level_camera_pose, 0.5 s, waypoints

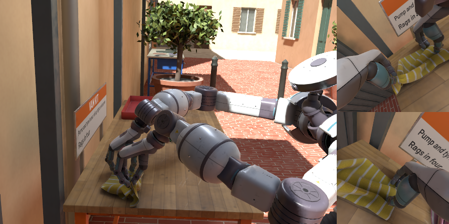R -156 580 1270, 10 99 1, -99 10 0, 44, tips 21 26 153, 30 90 154, 6 90 154. L -103 530 1063, -6 100 0, 99 6 -11, 0, tips 22 -52 151, 30 -70 154, 6 -68 153. Base. Camera 1459, 1 26 97, 100 -4 0
R461645567510599501401510500044t500500500i500500500m500500500 L474632516494600500599506489000t500500500i500500500m500500500 B500500500

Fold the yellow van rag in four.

R461646568510599500401510500042t501503500i500498500 Lt501489496i500509496m500501499
